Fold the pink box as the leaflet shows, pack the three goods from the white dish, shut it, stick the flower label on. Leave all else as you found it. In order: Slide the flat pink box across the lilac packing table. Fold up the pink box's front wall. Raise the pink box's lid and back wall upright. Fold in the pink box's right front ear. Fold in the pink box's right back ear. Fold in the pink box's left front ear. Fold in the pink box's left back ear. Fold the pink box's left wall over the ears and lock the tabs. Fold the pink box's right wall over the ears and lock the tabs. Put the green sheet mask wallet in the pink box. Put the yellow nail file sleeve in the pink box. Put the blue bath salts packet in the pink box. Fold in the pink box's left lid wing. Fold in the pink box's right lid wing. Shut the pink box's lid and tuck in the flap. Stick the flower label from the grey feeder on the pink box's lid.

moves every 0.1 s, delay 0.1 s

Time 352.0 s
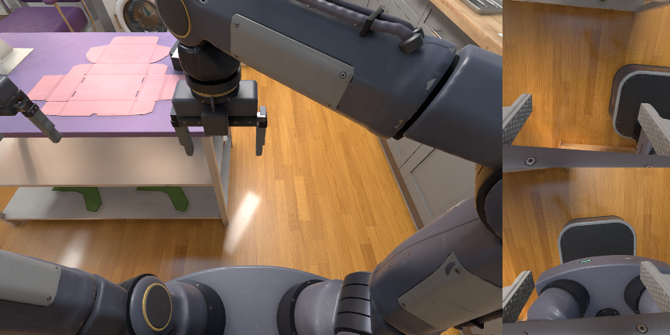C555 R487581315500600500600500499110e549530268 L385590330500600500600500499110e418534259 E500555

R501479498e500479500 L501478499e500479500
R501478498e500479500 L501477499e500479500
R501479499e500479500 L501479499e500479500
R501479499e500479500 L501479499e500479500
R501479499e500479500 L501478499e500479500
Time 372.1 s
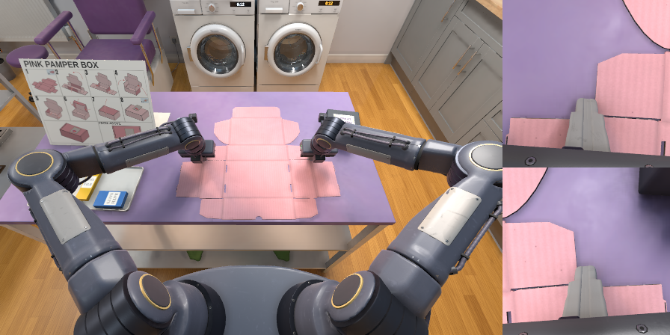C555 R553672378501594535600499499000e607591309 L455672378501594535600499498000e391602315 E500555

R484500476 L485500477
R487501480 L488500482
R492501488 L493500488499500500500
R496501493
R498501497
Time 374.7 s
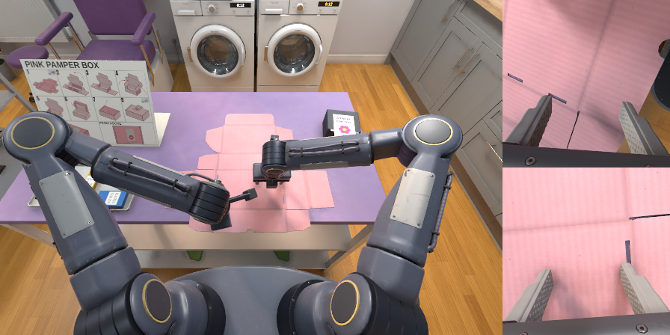C555 R514671354500596528600500500070e586589325 L478660323500593537516537408070e406581320 E500555

L509516480500512504500
L504514486500506502500
L502506494
hold
hold
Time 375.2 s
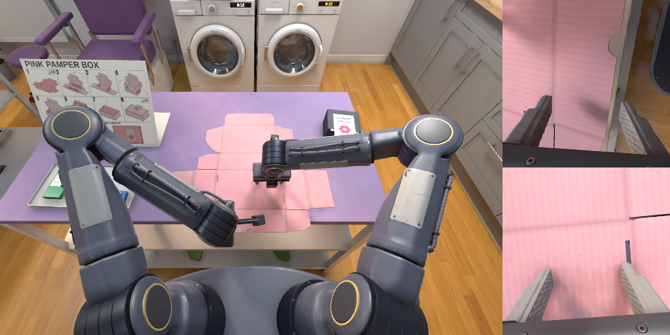C555 R514671354500596528600500500070e586589325 L482666315501593537500537407070e417583327 E500555

hold
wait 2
L499500501
hold
hold
L500502501
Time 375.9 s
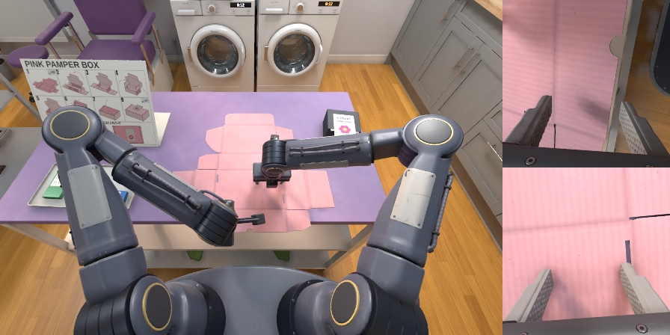C555 R514671354500596528600500500070e586589325 L482666315501593537500537407070e416583327 E500555

R500511501 L499515508
L498527513e498525507
R500512501 L499521510
L500506505500500500500
L500495502
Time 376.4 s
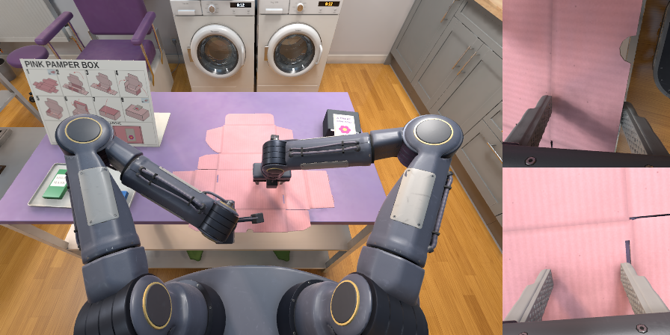C555 R514671354500596528600500500070e586589325 L482674320501593537500537407070e416591329 E500555

L500491501
L500488501
L500485503
L500482506
L500479510e490485489
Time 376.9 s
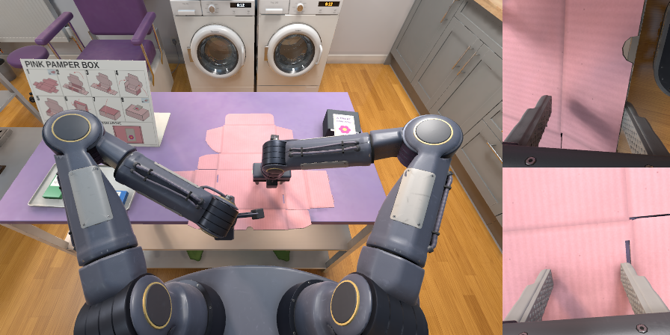C555 R514671354500596528600500500070e586589325 L482668321501593537500537407070e414586327 E500555

L500477516e488485487
L500476521e488486487
L500478527e488489488
L501482531e490493491
L500489533e493499494
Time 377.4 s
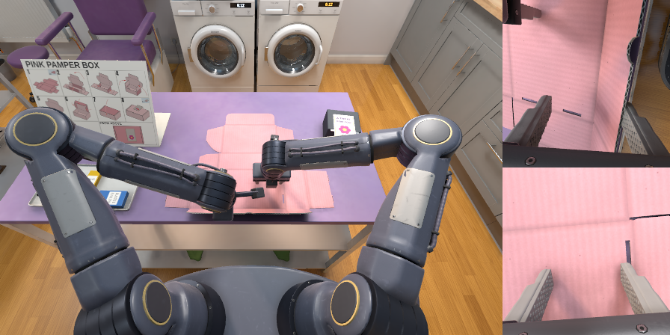C555 R514672355500596528600500499069e586589325 L482657330501593536499536407070e408579321 E500555

L500494533e495503498
L500497534500500500500e497505501
L500497535499500500500e500507503
L499498538497499500500e500509504
L497500542495499500540e501511506
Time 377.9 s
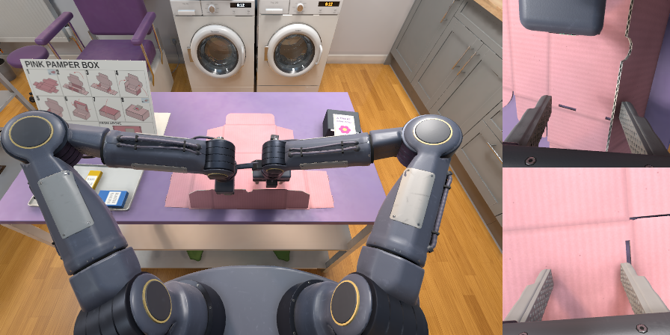C555 R514671355500596528600500499069e586589325 L482654347500594534499534406070e406580320 E500555

L490503551491497499500e501516508
L482506559488495499500e504521511
L478507561488494499500e510523514
L478507561488493499500e517524517
L480506556488493499500e523521517
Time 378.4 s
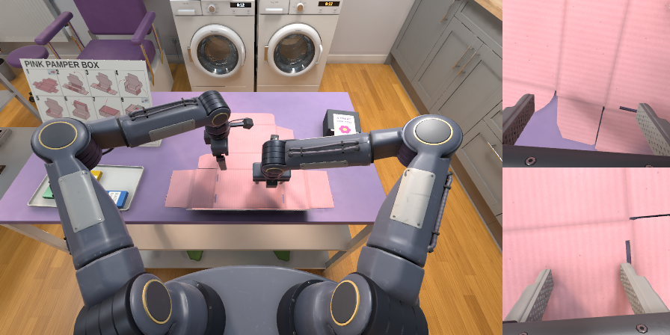C555 R514671354500596528600500499069e586588325 L474657377500599515507515401110e408589325 E500555

L483505549490495499500e529520518
L484506544491495499500
L487508536493496499500
L490509530494497500500
L492511525496497500500
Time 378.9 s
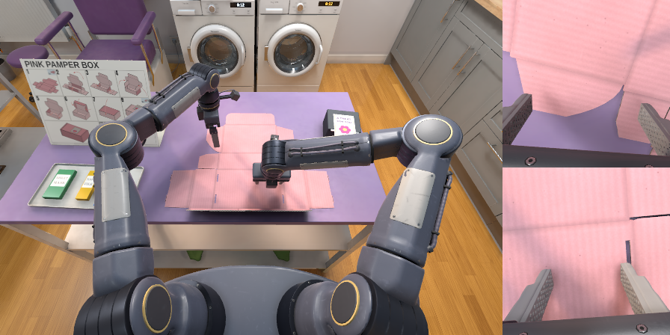C555 R514671354500596528600500499069e586589325 L466661400502600497516496401110e424600334 E500555

L496521517498498500500
L498526509
L499517504500500501500
L500505501
hold
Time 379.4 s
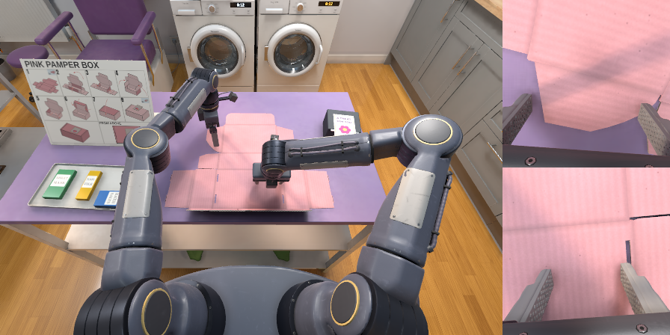C555 R514671354500596528600500499069e586589324 L464670407502600493519492402110e438608337 E500555

hold
L501503500
L502506500500501500500
L502506500
L501504499
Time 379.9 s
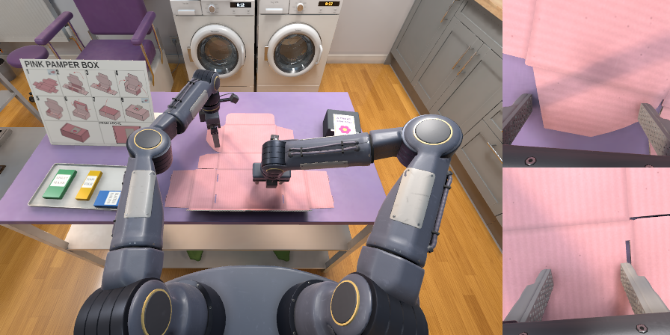C555 R514671354500596528600500499069e586589325 L465671407501600493518493402110e439609338 E500555

L501502497
L501502495
hold
hold
L500499497
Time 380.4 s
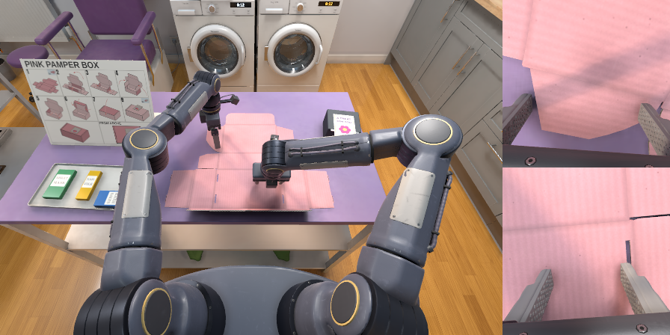C555 R514671354500596528600500499069e586589325 L465672407501600494518494402110e437608337 E500555

L500497497499501498500
L500494498500500494500
L500491499501500489500
L499489499502500486500e474502495
L499487498503499487500e471502493
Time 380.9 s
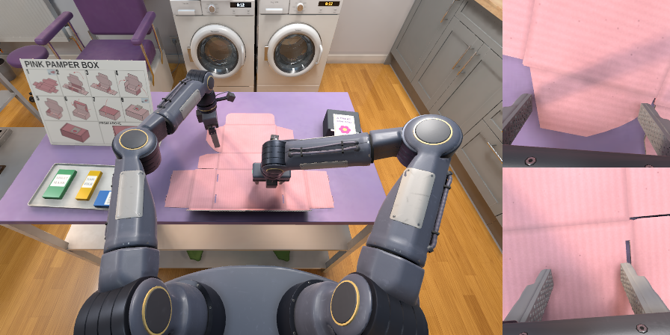C555 R514671354500596528600500499069e586589325 L465669406512599494516492402110e432608336 E500555

L502485497502495489500
L505484497502490492500
L507483497501487496500
L507483497500485498500
L507482497500487499500
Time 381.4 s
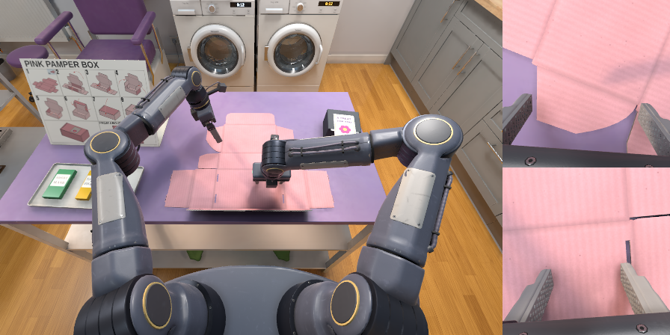C555 R514671354500596528600500499069e586588325 L467661405527596501530493405110e420606333 E500555

L504482496499490500500
L502478493496496498500
L500474490492501496500
L498472488491503496500e507495501
L499471486492502496500
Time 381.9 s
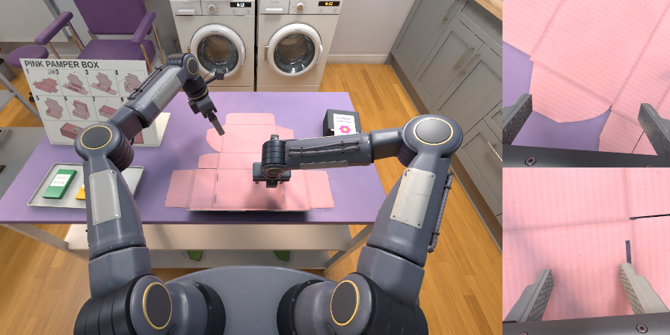C555 R514671354500596528600500499069e586588325 L468649401530595497540484410110e419600332 E500555

L499472483493502497500
L499471480495502498500
L500472476
L499472472502502500500
L497477465506508499500e466488480
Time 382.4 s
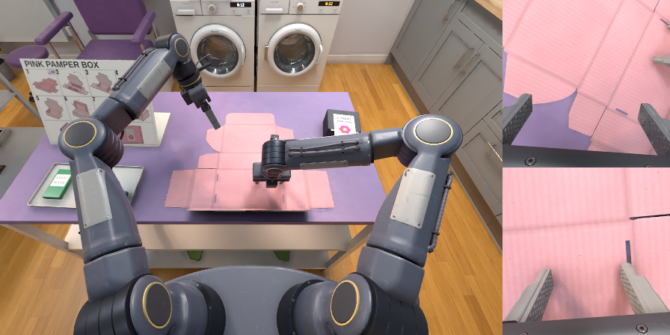C555 R514671354500596528600500499069e586588325 L468633391534593488536476410110e416593329 E500555

L495483459509513498500
L494490456512515498500
L495497456512515497500
L493505458511516491500e458513467
L491511460510517484500e455531465
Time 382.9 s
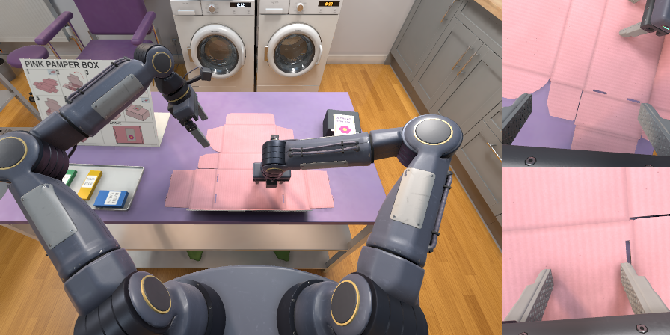C555 R514671354500596528600500499069e586589325 L465627369536593498513493401110e395587315 E500555

L492519469509516480500e460544467
L497525480508515479500e470554473
Re498507503 L498530489511516478500e479564478
L498530496514516479500e488566480
L498531501517517480500e496567482
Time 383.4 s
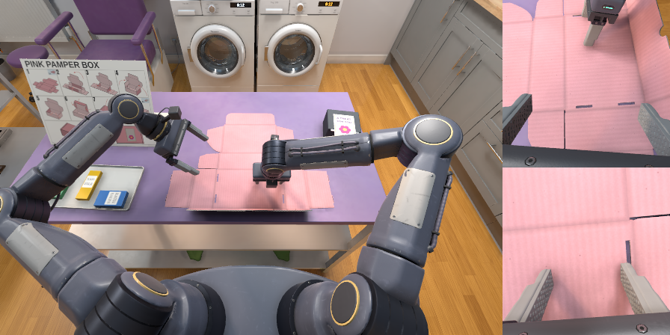C555 R514671354500596528600500499069e586588325 L462640357567574499484514402110e377612299 E500555

L500530505519517481500
L501527507520515482500
L502525508520514484500
L502523509520512487500
L503521510519510490500
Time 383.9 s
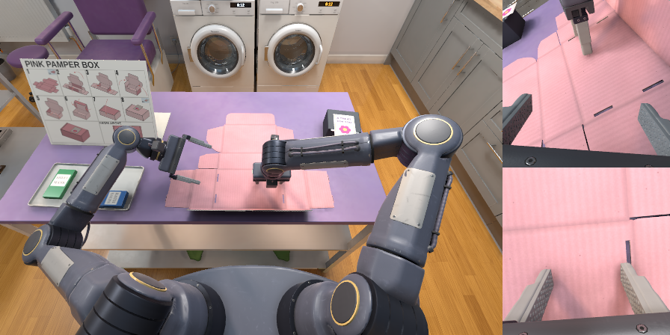C555 R514671354500596528600500499069e586588325 L462655360588548498469554422110e379643292 E500555

L502514506511505495500
L501510502505502499500e506511499
L501511500503500501500
L502515501504500501500
L502514501
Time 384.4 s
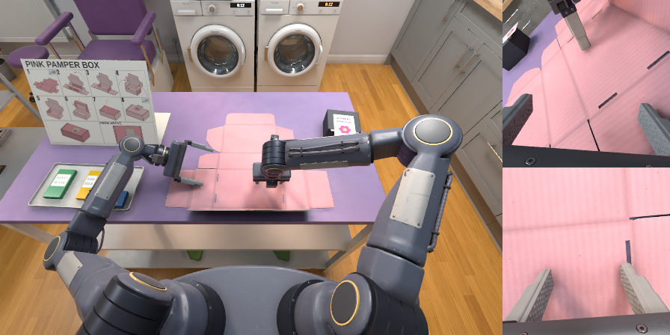C555 R514672355500596529600500499069e586589325 L463661362591541499468567433108e384653292 E500555

L502514502
hold
hold
L501501502502499501500
L500489505499498503500
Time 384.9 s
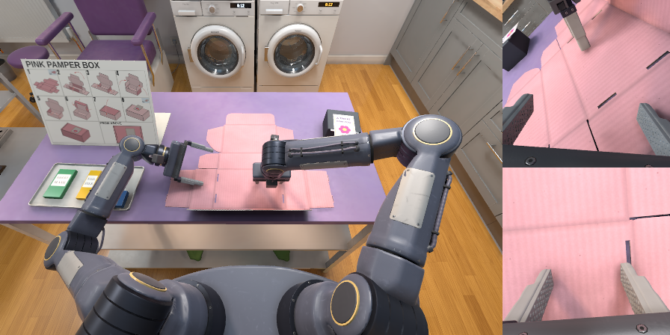C555 R514672355500596529600500499069e586589325 L463661363591541498468567432108e384653292 E500555

L500482515495492510500
L501481525491485518500e492456523
L502491532488482523500e498450529
L502500535487481524500e507450534
L502505536487481523500
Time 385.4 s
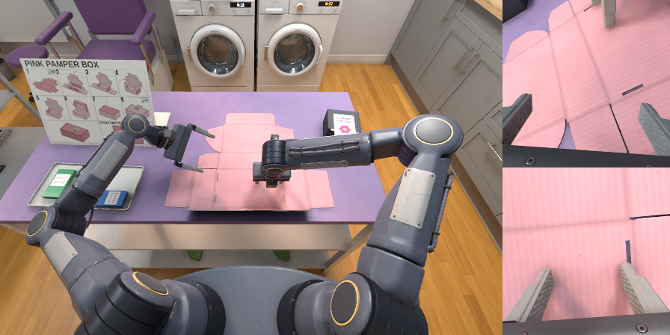C555 R514671354500596528600500499069e586588325 L463655374575565507469545416110e382637301 E500555

L502508534487482523500
L501508534487482523500
L501506535487481523500
L500506533487481523500e550471537
L501506531487482523500e560480537
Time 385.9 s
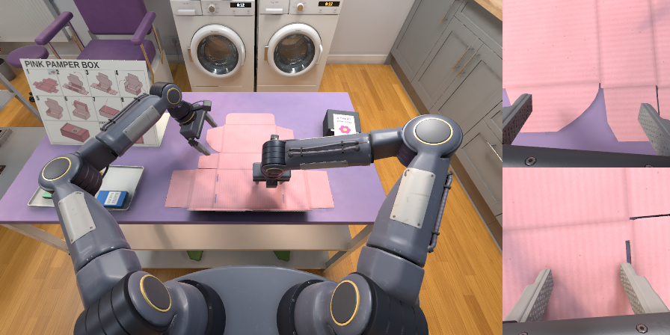C555 R514671354500596528600500499069e586588325 L464659393538592507489513401110e397613321 E500555

L501505528488484521500
L501505524490486518500
L501510520492488515500
L501518514495492511500
L500523508497496506500
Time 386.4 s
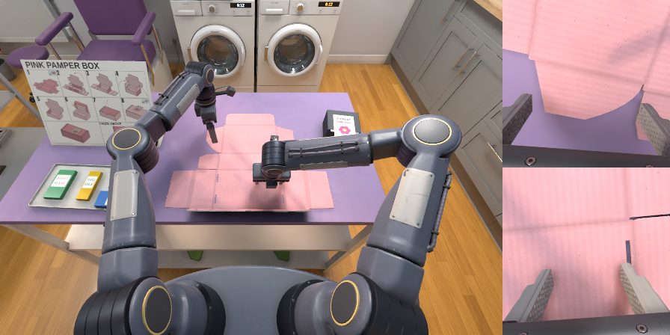C555 R514672354500596528600500499069e586589325 L464663406505600495515494401110e430606336 E500555

L500522503
L500515500
hold
hold
L500500500
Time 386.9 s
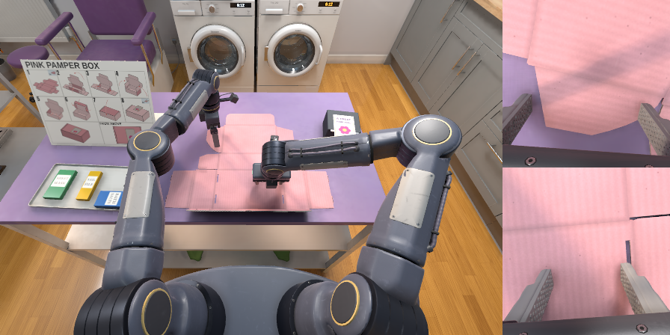C555 R514672354500596528600500499069e586589325 L464671408502600493517493402110e439611338 E500555

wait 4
L500500499
hold
L500500499
hold
hold
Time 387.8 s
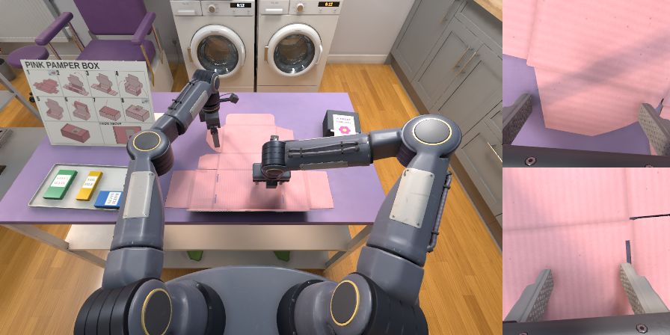C555 R514672354500596528600500499069e586589325 L465671408502600493517493402110e439611338 E500555

L500501497
L501502496500499501500
L501502496
L501502497500500500500
L500501497
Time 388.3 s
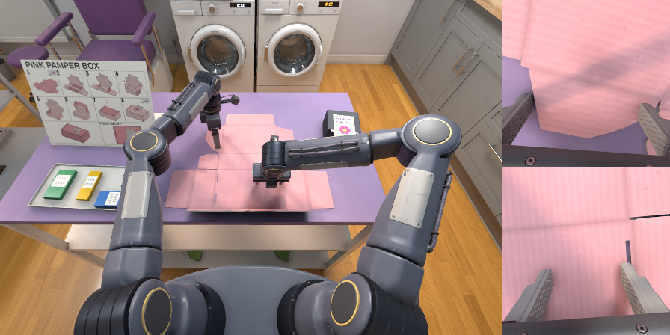C555 R514672354500596528600500499069e586589325 L465672406501600493518493402110e437611337 E500555

L501500497
L501500497
hold
hold
L501498497
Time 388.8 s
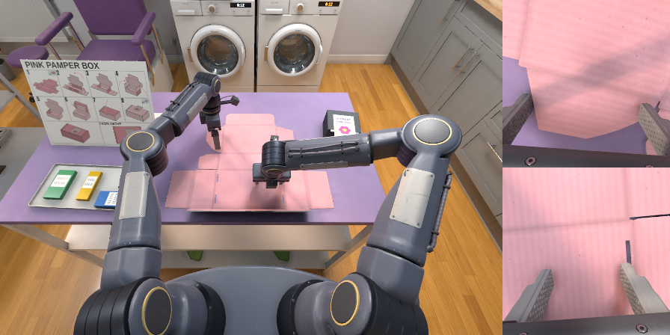C555 R514672354500596528600500499069e586589325 L465672406501600494518494402110e435611337 E500555

L501496497499500499500
L501494497500500494500
L501492497501501489500
L500489497502501486500e473503493
L501487496502500486500e474506494
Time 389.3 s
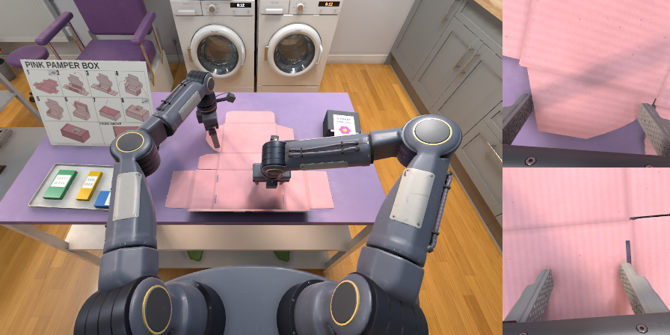C555 R514672354500596528600500499069e586589324 L465669406511599495517494402110e430610336 E500555

L503485495502495489500e476501493
L506483495501491492500e482496494
L508484495500487496500e488494495
L510483496500486498500e492492496
L509482495499487499500e495491497
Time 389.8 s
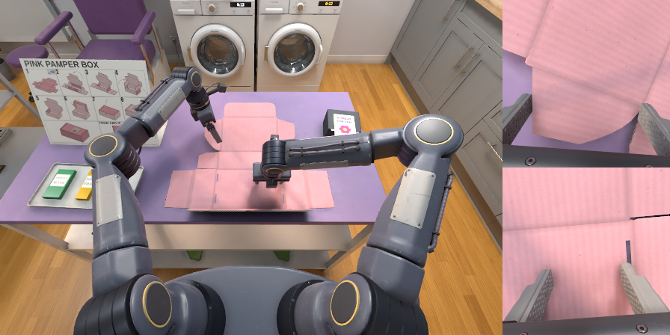C555 R514671354500596528600500499069e586588324 L467660404526597503532494405110e419608333 E500555

L507480494498491499500e497491497
L505477491495496497500
L503474488492501495500
L501472485490503495500
L501471483491503495500
